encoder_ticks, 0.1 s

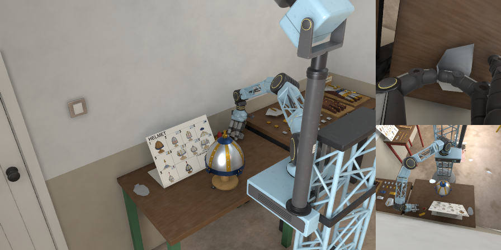R joints 41 79 37 53 140 -61 64, 853 -374 20, -2 5 -100, -30 95 5, 0, tips 0 -13 157, 30 101 174, 0 7 159, -30 103 173. Torso joints 539. Base. Camera -583 1009 1200, 73 -48 -49, -58 -81 -6
2516,2943,2469,2651,3642,1356,2772,0,0,-13,157,30,101,174,0,7,159,-30,103,173,539,0,0,2048

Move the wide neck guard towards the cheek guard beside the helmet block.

2543,2897,2470,2725,3642,1365,2793,0,0,-9,154,30,98,175,0,-1,155,-30,102,174,539,0,0,2048
